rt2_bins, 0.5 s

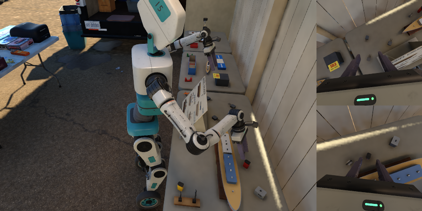R 525 -381 102, 30 -26 -92, -65 -76 0, 53. L 540 264 318, 33 -24 -91, -58 -82 0, 70. Base. Camera -48 -1061 1016, 10 79 -61, 99 -12 0

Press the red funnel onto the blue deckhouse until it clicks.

0 141 131 109 125 124 80 149 128 128 128 128 128 128 116 128 128 128
